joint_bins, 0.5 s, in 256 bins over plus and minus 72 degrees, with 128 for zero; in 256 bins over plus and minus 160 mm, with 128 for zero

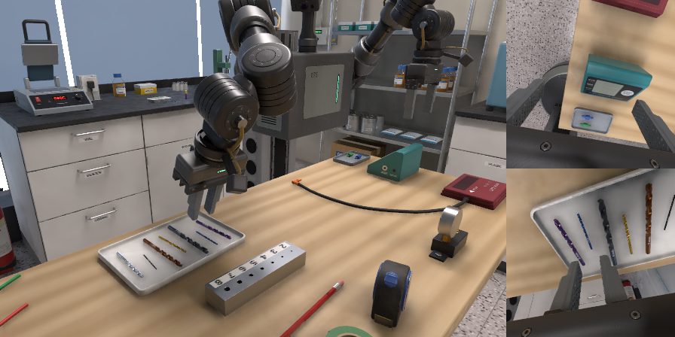R joints -49 139 -12 62 -68 60 84, 383 -694 908, -37 1 -93, -3 -100 0, 24. L joints 139 -13 -120 80 -55 53 -172, 481 -65 1018, 0 0 -100, 0 -100 0, 110. Torso joints 579. Camera 850 -1012 1192, -68 65 -35, 69 73 1

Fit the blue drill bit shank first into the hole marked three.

102 139 118 111 136 148 122 26 128 128 129 129 128 128 129 255 128
